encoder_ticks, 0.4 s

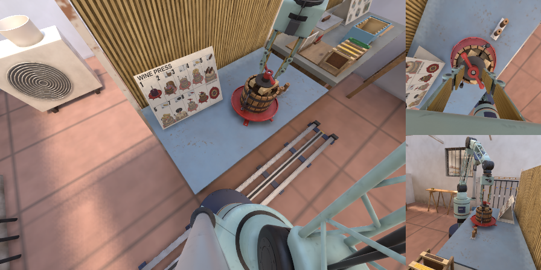R joints -22 23 109 0 48 21, 655 254 1024, -1 0 -100, 2 -100 0, 58. Torso joints 37. Base. Head 31 64. Camera 33 242 1445, 38 23 -90, 51 -86 0
1797,2313,3286,2049,2597,2284,58,37,0,0,2048,2399,2774

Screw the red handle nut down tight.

1798,2316,3293,2050,2585,2340,58,37,0,0,2048,2399,2773
